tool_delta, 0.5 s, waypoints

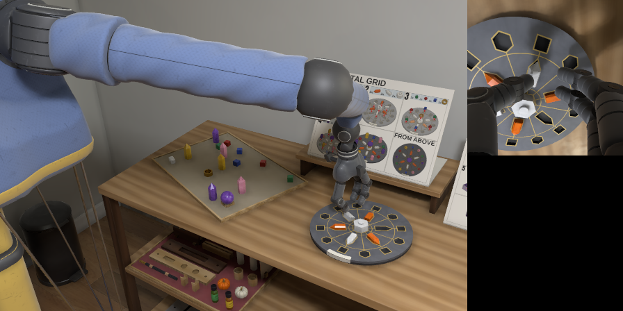R 298 916 1311, 11 99 8, 77 -14 62, 31, tips 0 -28 176, 15 26 178, -15 26 178. Base. Camera 981, -3 48 87, 100 7 0

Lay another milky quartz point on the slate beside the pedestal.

R495508501489500500501t500500500i500500500m500500500
